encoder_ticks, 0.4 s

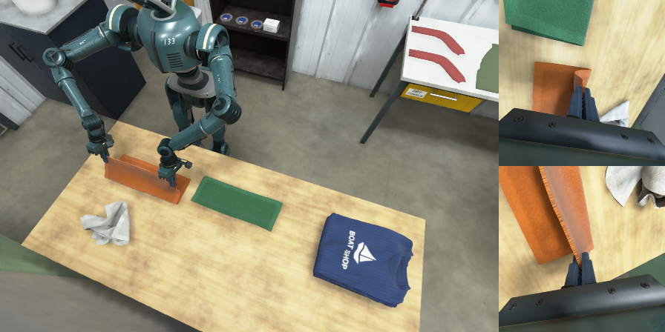R joints 83 41 -112 93 -118 52 -24, 539 -202 904, 36 2 -93, 93 0 36, 3. L joints 88 33 -118 92 -116 53 162, 541 171 911, 36 1 -93, 93 -1 36, 3. Torso joints 494. Base. Camera 835 686 1936, -43 -19 -88, -35 93 -3
2997,2510,769,3108,703,2640,1776,3,3055,2427,702,3097,730,2653,3891,3,494,0,0,2048

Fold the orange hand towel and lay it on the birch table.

2946,2544,753,3183,523,2616,1911,0,2942,2483,776,3176,524,2682,3986,0,494,0,0,2048
